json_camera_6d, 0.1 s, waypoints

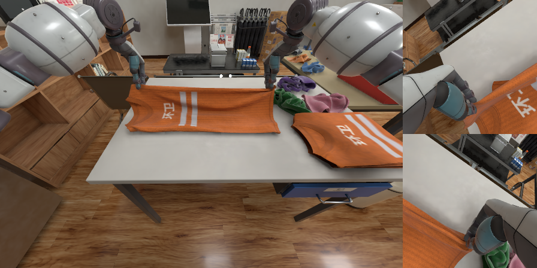R 312 -228 619, 0 92 38, 0 -38 92, 0, tips 17 49 153, 27 58 153, 6 64 154. L -287 -227 617, 0 93 37, 0 37 -93, 0, tips 23 -46 154, 32 -65 155, 6 -62 154. Base. Head 0 46. Camera 1219, 0 -70 -72
{"right": {"position": [0.312, -0.228, 0.619], "rotation": [-1.000, 0.001, 0.000, 0.000, -0.383, 0.924], "gripper": 0.000, "thumb": [0.017, 0.049, 0.153], "index": [0.027, 0.058, 0.153], "middle": [0.006, 0.064, 0.154]}, "left": {"position": [-0.287, -0.227, 0.617], "rotation": [1.000, -0.002, -0.004, -0.003, 0.372, -0.928], "gripper": 0.000, "thumb": [0.023, -0.046, 0.154], "index": [0.032, -0.065, 0.155], "middle": [0.006, -0.062, 0.154]}, "base": [0.000, 0.000, 0.000], "head": [-0.001, 0.800]}

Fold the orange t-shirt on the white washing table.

{"right": {"position": [0.313, -0.229, 0.633], "rotation": [-1.000, 0.004, 0.004, 0.001, -0.436, 0.900], "gripper": 0.000, "thumb": [0.024, 0.076, 0.142], "index": [0.029, 0.043, 0.147], "middle": [0.007, 0.056, 0.150]}, "left": {"position": [-0.287, -0.227, 0.632], "rotation": [1.000, 0.002, -0.002, -0.003, 0.417, -0.909], "gripper": 0.000, "thumb": [0.025, -0.077, 0.141], "index": [0.029, -0.047, 0.146], "middle": [0.007, -0.053, 0.149]}, "base": [0.000, -0.001, 0.000], "head": [-0.002, 0.800]}
